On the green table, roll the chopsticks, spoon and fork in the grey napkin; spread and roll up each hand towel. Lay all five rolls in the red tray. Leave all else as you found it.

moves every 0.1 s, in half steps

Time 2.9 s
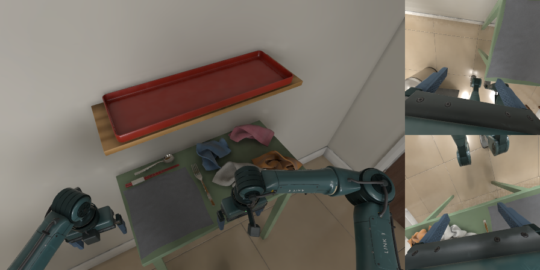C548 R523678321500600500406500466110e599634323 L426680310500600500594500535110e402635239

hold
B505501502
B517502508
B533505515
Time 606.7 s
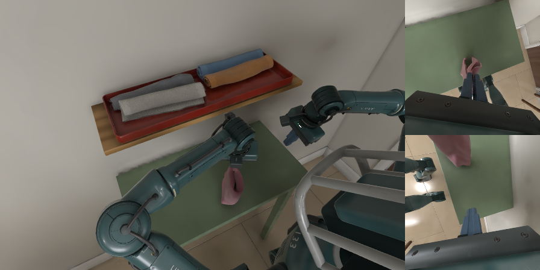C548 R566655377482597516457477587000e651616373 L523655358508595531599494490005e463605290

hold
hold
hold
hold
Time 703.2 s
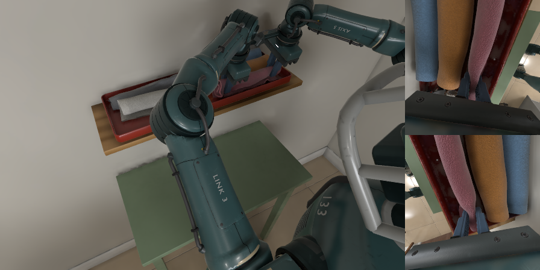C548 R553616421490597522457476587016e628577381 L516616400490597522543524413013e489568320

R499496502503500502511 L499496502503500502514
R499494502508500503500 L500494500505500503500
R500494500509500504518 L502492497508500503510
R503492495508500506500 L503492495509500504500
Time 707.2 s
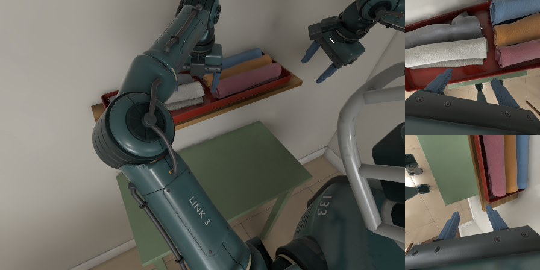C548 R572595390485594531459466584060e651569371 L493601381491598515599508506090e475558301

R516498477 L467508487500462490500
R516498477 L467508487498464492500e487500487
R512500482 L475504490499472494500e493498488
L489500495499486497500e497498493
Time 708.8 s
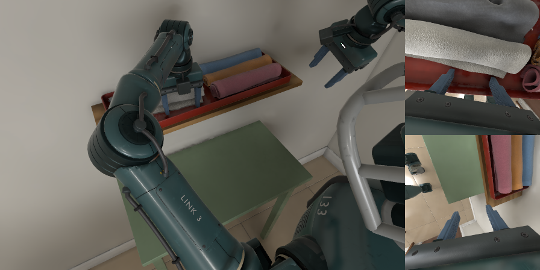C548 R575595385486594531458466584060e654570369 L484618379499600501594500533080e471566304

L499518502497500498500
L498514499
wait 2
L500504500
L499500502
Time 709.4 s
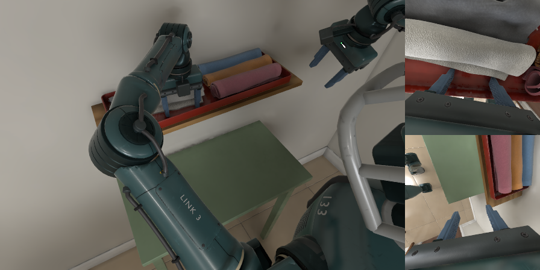C548 R575595385486594531458466584060e654570369 L484619379500600500594500533080e471567305

L497500505
L495500511
L495500514
L495500514
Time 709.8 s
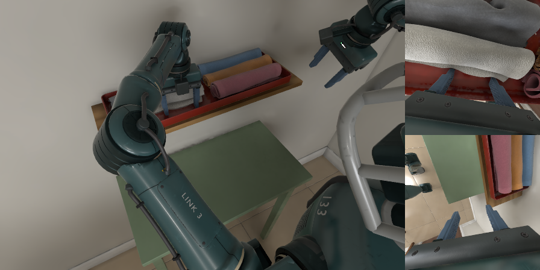C548 R575595385486594531458466584060e654570369 L483619381500600500594500533080e472568307

L495500514
L495500514
L497500512
L498500511
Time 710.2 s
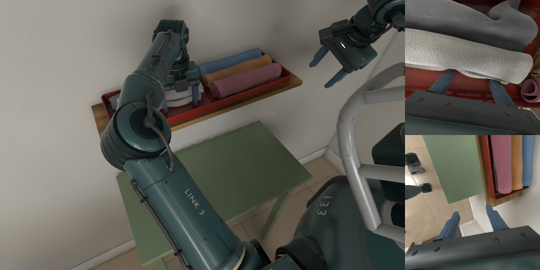C548 R575595385486594531458466584060e654570369 L482619384500600500594500533080e473569309

L497500508
hold
hold
hold
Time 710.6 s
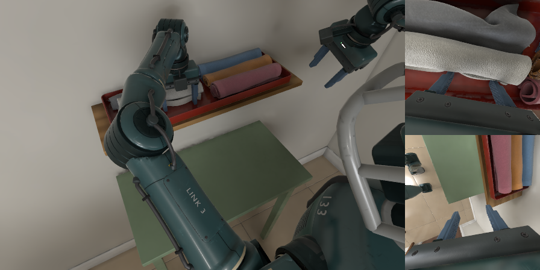C548 R575594385486594531458466584060e654570369 L482619385500600500594500533080e474570310

L502500494
L503498488
L506498485
L506498485
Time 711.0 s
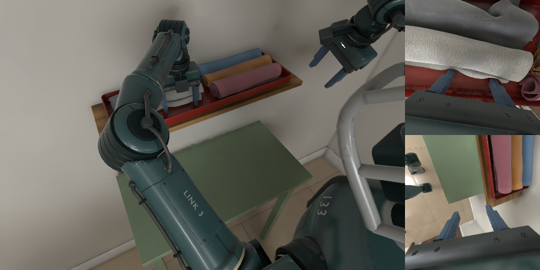C548 R575594385486594531458466584060e654570369 L483619382500600500594500533080e472569308

L506498485
L505494486500500500510e497486486
L496480488503500502500
L490466490507498505500
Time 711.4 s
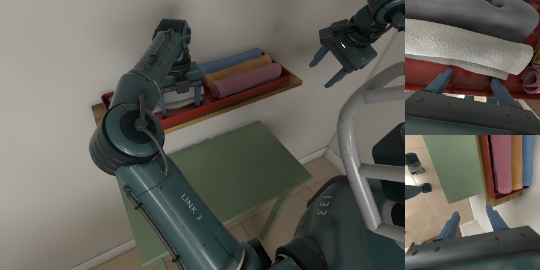C548 R575595385486594531458466584060e654570369 L483616380499600502594500533090e471566305

L484458491508498503500
L483460493508498503510
L477462499509498504500
L472468505508498506500
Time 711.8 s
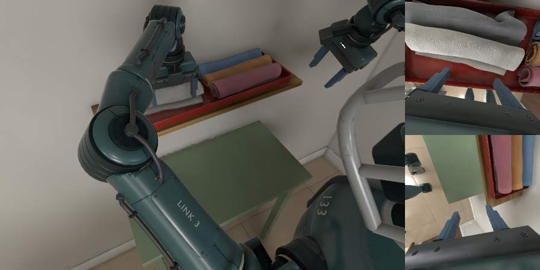C548 R575595385486594531458466584060e654570369 L478608379496600508594501535100e470563301

L470468509507498505500
L473472508508498503500
L482482505
hold
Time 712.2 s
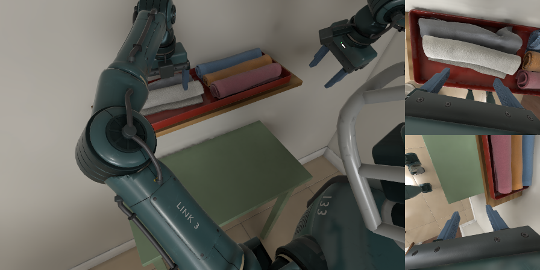C548 R575594385486594531458466584060e654570369 L474603380494599512593501536100e470562300

hold
hold
hold
L492506519e515502517
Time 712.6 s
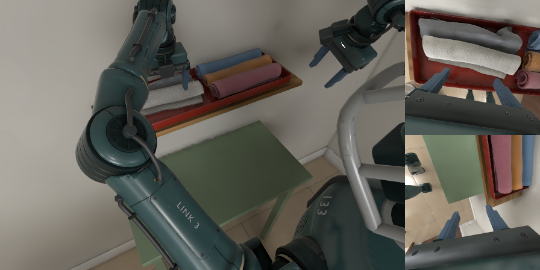C548 R575594385486594531458466584060e654570369 L474603381494599512593501536100e470562300

L486510539
L484512548499502502500
L484512548
L483520542500502500500
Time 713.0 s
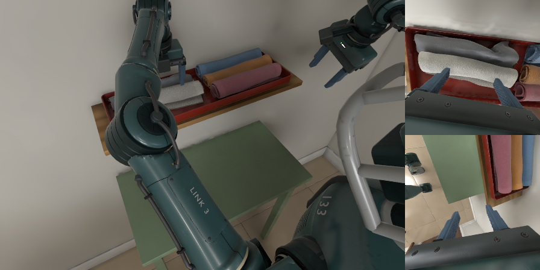C548 R575594385486594531458466584060e654570369 L470606391494599512594501535100e476566309

L485528533498502499500
L491526520497500501500
L498520506497500501500
L501514498498500499500
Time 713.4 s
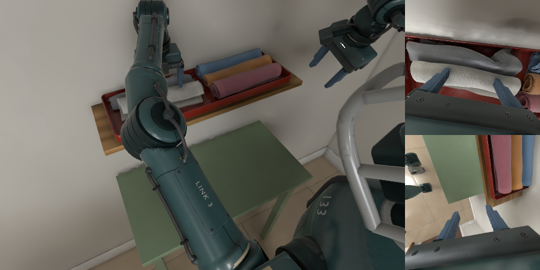C548 R575595385486594531458466584060e654570369 L469611394495599510594501534100e478571315

L499512497
L500510500
hold
hold
hold
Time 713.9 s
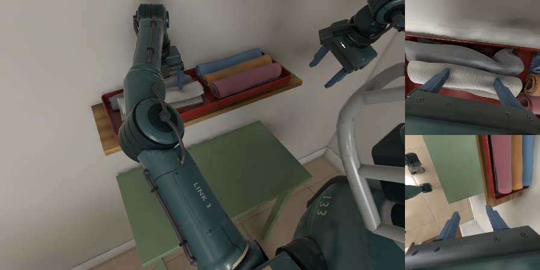C548 R575595385486594531458466584060e654570369 L469612394496599510594501534100e477572315

L502500494
L505500486
L507498483
L507498483
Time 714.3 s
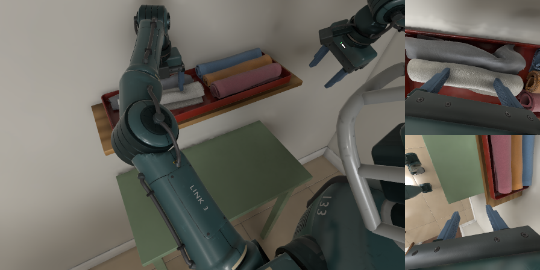C548 R575595385486594531458466584060e654570369 L470612391495599510594501534100e475570312

L507500483
L506500485e492484483
L506500485
L507502483
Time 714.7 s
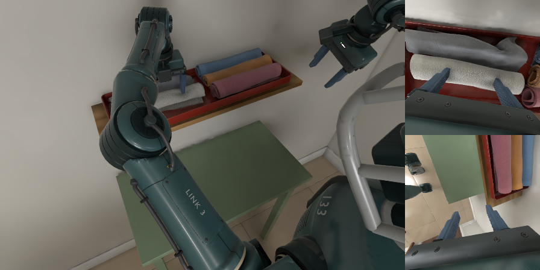C548 R575594385486594531458466584060e654570369 L471612388495599510594501534100e473567308

L505502482
L507502483
L506502485
L507500486
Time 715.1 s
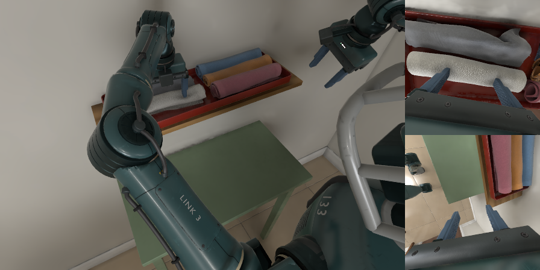C548 R575595385486594531458466584060e654570369 L472613384495599510594501534100e470566304

L504500491
hold
hold
hold
hold
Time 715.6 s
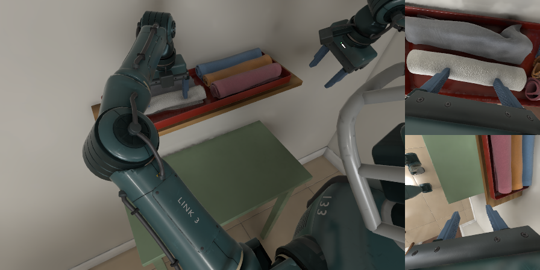C548 R575595385486594531458466584060e654570369 L473612383495599510594501534100e470566303

L502502494
L504504491
L505504489
L504502491
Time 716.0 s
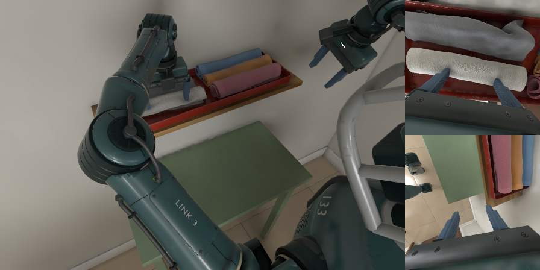C548 R575594385486594531458466584060e654570369 L474613381495599510594501534100e469565301

L502502494
hold
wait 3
L501496498
L501490498
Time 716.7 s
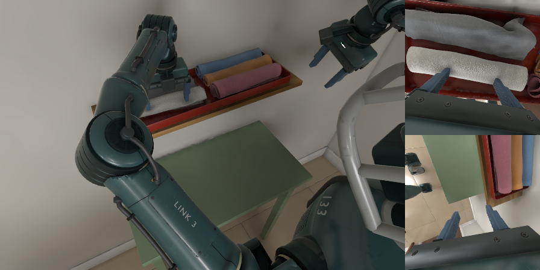C548 R575595385486594531458466584060e654570369 L474613381495599510594501534100e468565301

L500488500
L500488500
L500488500
L501486498
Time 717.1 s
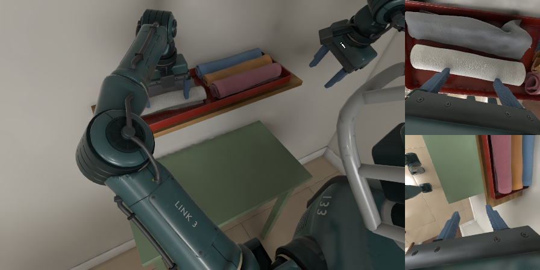C548 R575595385486594531458466584060e654570369 L474611380495599510594501534100e469564301

L502480497
L503472495502500501500
L503466492503500502500
L503468492505500503500e506482485
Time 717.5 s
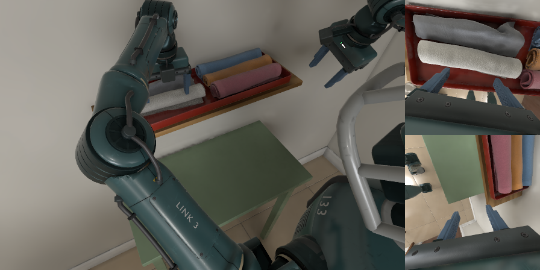C548 R575595385486594531458466584060e654570369 L474605379494599511594502534100e469562299

L501480496e504486491
L501494498e502494497
hold
hold
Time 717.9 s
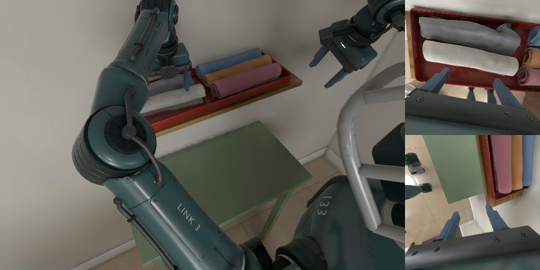C548 R575595385486594531458466584060e654570369 L475602379494599512594502534100e470561298

L513488470504500501500
L525478439509500504500
L528470424511500505500
L529474425509500504500e481478422
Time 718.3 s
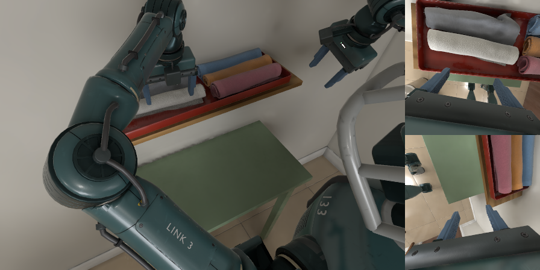C548 R575594385486594531458466584060e654570369 L479598368491598518594502534100e466557286

L529482433508500503500e486482428
L528490434508500503500e486490435
L527494436506500502500e487498440
L527494436506500502500
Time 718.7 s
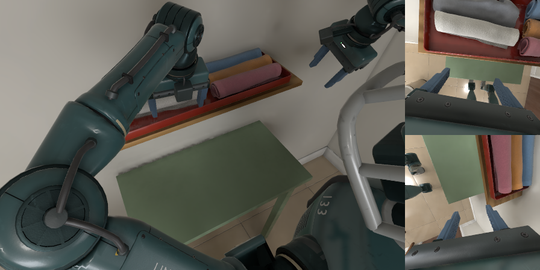C548 R575595385485594531458466584060e654570369 L484596355489597523594503534100e463555272

L529494437505500503500e481514453
L527494443505500503500e480516462
L515498464
hold
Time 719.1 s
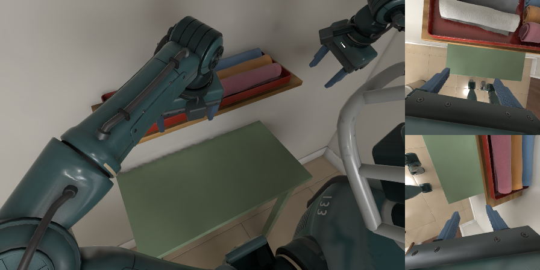C548 R575594385485594531458466584060e654570369 L489595342486595528594503535100e459557263

hold
hold
L500500500500500500500
hold
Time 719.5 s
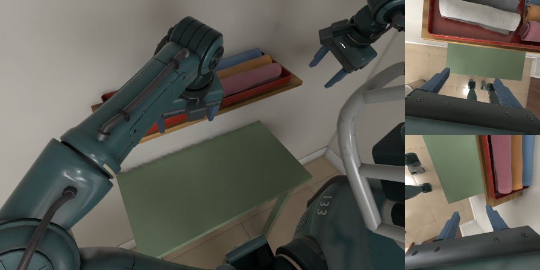C548 R575595385486594531458466584060e654570369 L489595342486595527594503535100e459557263

hold
hold
hold
hold
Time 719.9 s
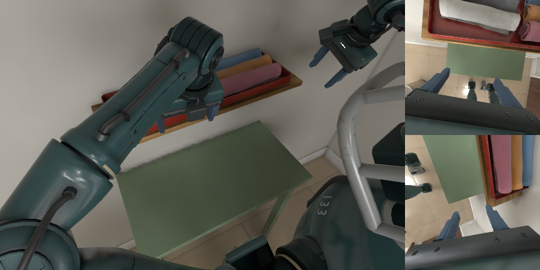C548 R575595385486594531458466584060e654570369 L489595342486595528594503535100e459557263

hold
hold
hold
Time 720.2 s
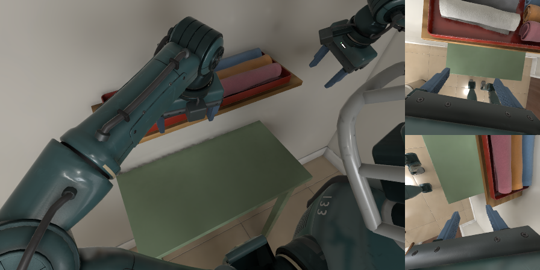C548 R575595385486594531458466584060e654570369 L489595342486595528594503535100e459557263

hold
hold
hold
hold
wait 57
done
